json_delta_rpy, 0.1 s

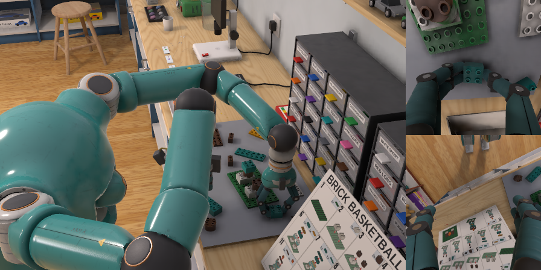R 366 -102 277, 0 1 -100, 9 100 1, 126, tips 0 -75 146, 12 74 147, -12 74 147. L 552 175 29, 0 -1 -100, 99 17 0, 27, tips 0 22 146, 12 -22 147, -12 -22 147. Base. Camera 446 -827 955, -8 82 -57, 100 9 -1

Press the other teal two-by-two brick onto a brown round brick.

{"left": {"grip": 0.09, "thumb": {"thumb_x": 0.0, "thumb_y": -3.6, "thumb_z": -2.6}, "index": {"index_x": 0.0, "index_y": 3.3, "index_z": -1.7}, "middle": {"middle_x": 0.0, "middle_y": 3.8, "middle_z": -1.7}}}
